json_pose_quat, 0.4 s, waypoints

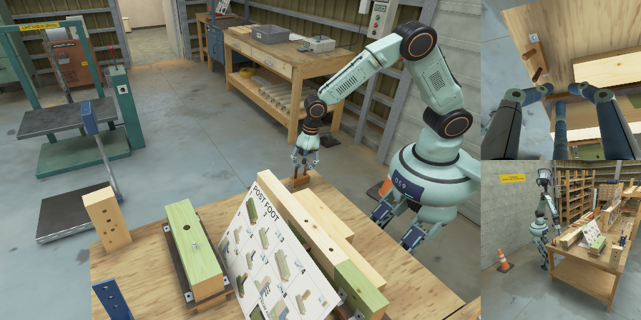R 464 -185 157, 7 0 -100, 65 76 5, 28, tips 0 -22 147, 19 11 147, -19 11 147. Base. Camera 1062 554 845, -32 -75 -58, -91 41 -2
{"arm": {"position": [0.464, -0.185, 0.157], "rotation": [0.034, 0.348, 0.937, 0.015], "gripper": 0.028, "thumb": [0.000, -0.022, 0.147], "index": [0.019, 0.011, 0.147], "middle": [-0.019, 0.011, 0.147]}, "base": [0.000, 0.000, 0.000]}

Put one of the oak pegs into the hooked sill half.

{"arm": {"position": [0.453, -0.239, 0.154], "rotation": [0.001, 0.465, 0.885, -0.002]}}
